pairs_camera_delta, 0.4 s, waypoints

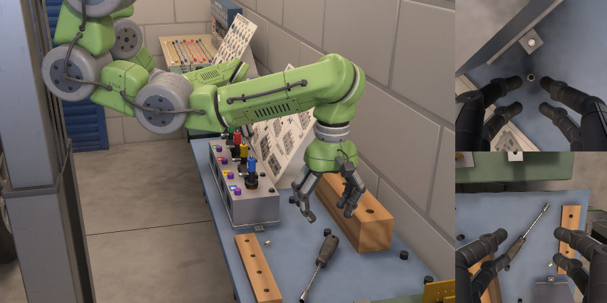R 189 110 935, 2 91 41, -98 9 -16, 55, tips 18 -36 146, 18 35 146, -18 36 146, -18 -36 146. L 29 -21 1648, 1 91 40, -87 -19 45, 20, tips 18 18 147, 18 -19 147, -18 -18 147, -18 18 147. Base. Camera 682, -2 -91 -41

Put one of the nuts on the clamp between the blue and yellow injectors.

R: position x=+0 y=+0 z=+0 rotation rx=-0.1 ry=+0.0 rz=+0.0 grip=+1 thumb thumb_x=+0 thumb_y=+0 thumb_z=+0 index index_x=+0 index_y=+0 index_z=+0 middle middle_x=+0 middle_y=+1 middle_z=+0 ring ring_x=+0 ring_y=+0 ring_z=+0 | L: position x=+0 y=+19 z=+8 rotation rx=+0.4 ry=-0.6 rz=-0.5 grip=-15 thumb thumb_x=+0 thumb_y=-8 thumb_z=-2 index index_x=+0 index_y=+10 index_z=-2 middle middle_x=+0 middle_y=+10 middle_z=-2 ring ring_x=+0 ring_y=-10 ring_z=-2 | base forward=+0 left=+0 turn_left=+0.0
